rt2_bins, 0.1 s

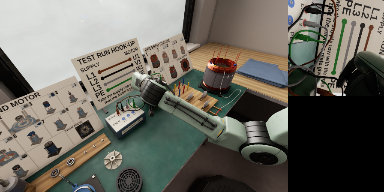R 694 63 972, 30 -83 -46, 94 33 2, 15, tips 22 32 129, 23 80 130, 8 52 89, -14 49 80. Camera 272 431 1362, 60 -47 -65, -66 -75 -7

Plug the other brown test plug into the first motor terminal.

0 113 135 133 137 126 127 196 128 127 128 128 129 128 128 128 128 128 128 128
